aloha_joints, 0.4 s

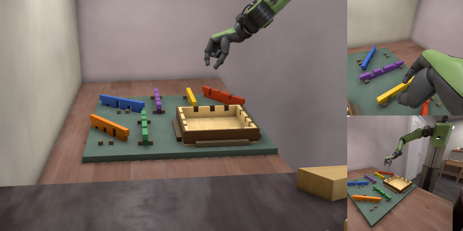R joints -38 68 109 -56 130, 371 -520 177, 39 1 -92, 30 -95 12, 12, tips 16 27 123, 16 65 124, 6 43 73, -10 41 65. Torso joints 864. Base. Camera 1032 866 483, -34 -89 -30, -93 36 -1
[-0.659, 1.195, 1.896, -0.978, 2.274, 0.12, 0.016, 0.027, 0.123, 0.016, 0.065, 0.124, 0.006, 0.043, 0.073, -0.010, 0.041, 0.065, 0.864, 0.000, 0.000, 0.000]

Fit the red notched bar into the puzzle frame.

[-0.496, 0.982, 1.820, -1.229, 2.402, 0.18, 0.015, 0.024, 0.124, 0.015, 0.070, 0.125, 0.006, 0.044, 0.073, -0.010, 0.041, 0.066, 0.864, 0.000, 0.000, 0.000]
